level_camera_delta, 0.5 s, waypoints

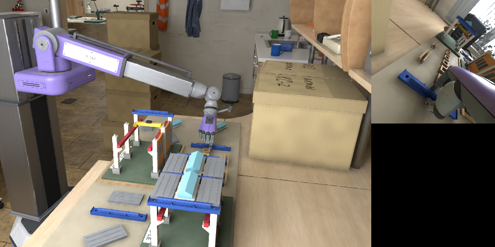R 126 647 1306, 1 100 3, -20 3 -98, 3, tips 15 31 121, 16 65 123, 7 32 74, -8 28 67, -17 30 58. Base. Camera 673, 1 38 92, 100 -2 0

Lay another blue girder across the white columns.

R499480497500500500497t501513496i502487497m500500497r500500498l500500500
